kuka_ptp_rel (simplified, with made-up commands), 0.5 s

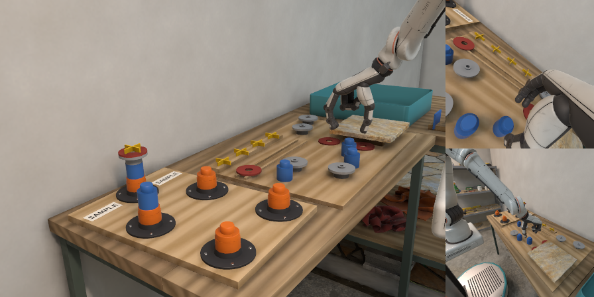R joints 49 13 124 55 33 -105, 476 -314 932, 1 1 -100, 99 -11 1, 74, tips 21 19 176, 33 114 178, 9 114 178, -14 57 93, -30 55 85. Torso joints 541. Base. Camera 151 1050 1355, 47 -81 -34, -87 -49 -4

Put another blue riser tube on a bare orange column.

PTP_REL {A1 0.73, A2 1.98, A3 -0.68, A4 1.14, A5 0.18, A6 -2.29}
GRIP(73.9)
